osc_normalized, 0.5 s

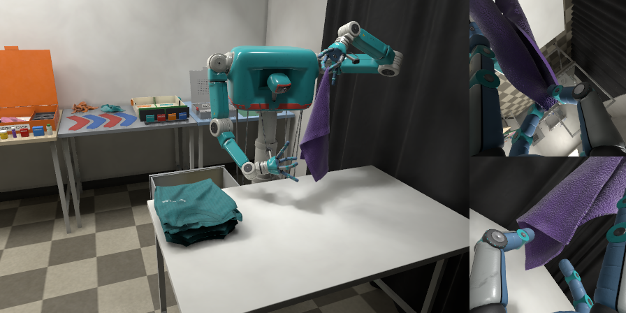R 390 37 995, 26 91 31, 96 -28 0, 46, tips 0 -30 123, 95 0 110, 0 30 123, -96 0 109. L 420 119 1409, 48 -57 -67, 82 57 10, 0, tips 0 8 120, 83 0 119, 0 -3 118, -75 0 122. Base. Camera 1773 -472 1615, -91 15 -39, 15 99 3

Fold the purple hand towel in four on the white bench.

[0.034, 0.197, -0.001, 0.021, -0.007, 0.014, 0.26, 0.000, 0.000, 0.000, 0.000, 0.000, 0.000, 0.000, 0.000, 0.000, 0.000, 0.000, 0.000, 0.000, 0.000, 0.000, 0.000, 0.000, 0.000, 1.00, 0.000, 0.000, 0.000, 0.000, 0.000, 0.000, 0.000, 0.000, 0.000, 0.000, 0.000, 0.000, 0.000, 0.000, 0.000]
